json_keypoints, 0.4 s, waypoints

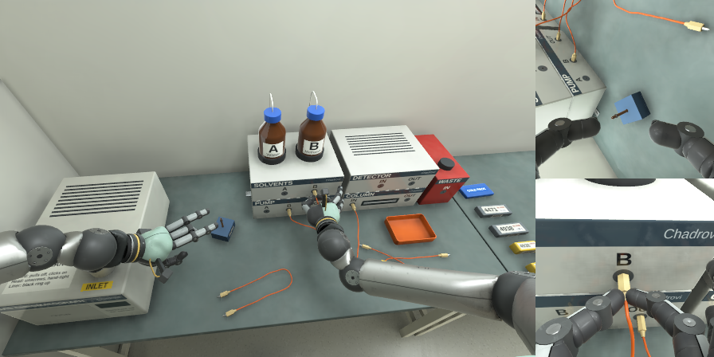R 609 -212 143, 91 -8 -40, -4 -99 12, 0, tips 0 -9 144, 23 79 145, 0 8 145, -23 83 143. L 453 161 184, 34 -59 -73, -36 64 -68, 39, tips 0 29 129, 23 -98 133, 0 -28 130, -23 -102 129. Base. Camera 124 -7 800, 66 -6 -74, -10 -100 0
{"right": {"points": [499.3, -202.3, 191.3, 609.3, -202.1, 142.3, 608.6, -222.0, 144.7], "thumb": [0.0, -9.0, 143.5], "index": [23.0, 78.8, 144.7], "middle": [0.0, 8.1, 145.5], "ring": [-23.0, 83.3, 142.9]}, "left": {"points": [412.8, 232.3, 271.9, 442.5, 180.1, 163.9, 463.9, 142.2, 204.5], "thumb": [0.0, 29.4, 128.9], "index": [23.0, -97.9, 133.3], "middle": [0.0, -27.8, 130.4], "ring": [-23.0, -102.3, 129.1]}, "base": [0.0, 0.0, 0.000]}

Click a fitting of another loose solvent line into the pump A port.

{"right": {"points": [496.3, -203.5, 188.8, 607.2, -203.1, 141.8, 606.4, -223.5, 144.1], "thumb": [0.0, 12.8, 132.1], "index": [23.0, 77.2, 144.9], "middle": [0.0, -26.1, 125.5], "ring": [-23.0, 79.1, 144.5]}, "left": {"points": [417.1, 232.7, 270.0, 446.3, 180.6, 161.7, 468.0, 142.4, 202.5], "thumb": [0.0, 29.3, 128.9], "index": [23.0, -102.5, 128.6], "middle": [0.0, -27.9, 130.3], "ring": [-23.0, -101.6, 129.7]}, "base": [0.8, 0.0, 0.002]}
